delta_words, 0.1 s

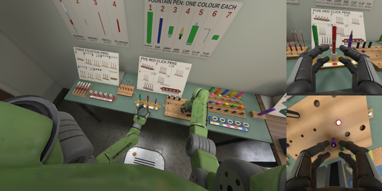R 344 805 336, 0 100 0, 82 0 -57, 23, tips 19 -19 147, 18 20 146, -18 19 147, -18 -19 146. L 14 775 364, 36 2 93, 93 0 -36, 25, tips 18 20 147, 18 -21 146, -18 -20 146, -18 21 147. Base. Camera 839, 0 86 52, 100 0 0

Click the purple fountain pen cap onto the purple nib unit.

R left 1 down 1 tipaway 0 close 1t500500500i500500500m500500500r500500500 L right 0 close 1t500500500i500500500m500500500r500500500 B500500500
